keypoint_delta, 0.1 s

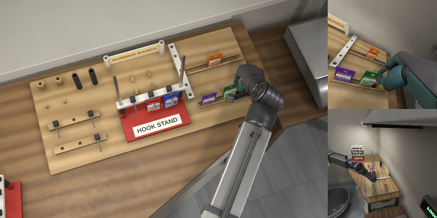R 244 1209 558, -11 99 7, -1 -7 100, 0, tips 17 46 120, 22 58 122, 6 38 87, -9 31 78, -18 32 70. Camera 1324, 1 93 37, 100 -1 0

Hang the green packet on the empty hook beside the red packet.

R493470480500500499500501499t501510495i500497499m500498499r500500499l500500500
